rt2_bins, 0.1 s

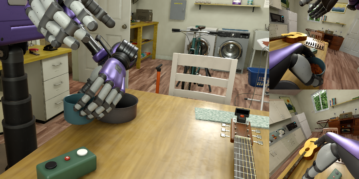R 701 -436 442, 77 12 -62, 15 -99 0, 168, tips 26 -19 216, 37 182 218, 7 183 219, -22 184 213, -49 181 180. L 521 -227 121, -56 -47 -68, -56 82 -11, 114, tips 25 -10 218, 37 -151 220, 7 -151 219, -22 -146 213, -48 -149 191. Camera 973 -1027 488, -26 91 -32, 96 29 4

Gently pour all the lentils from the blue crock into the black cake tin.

0 128 128 128 128 128 128 0 128 128 128 128 128 128 128 128 128 128 128 128 128 128 128 134 138 140 128 129 134 104 128 128 128 128 128 128 128 128 128 128 128 128 128 128 128
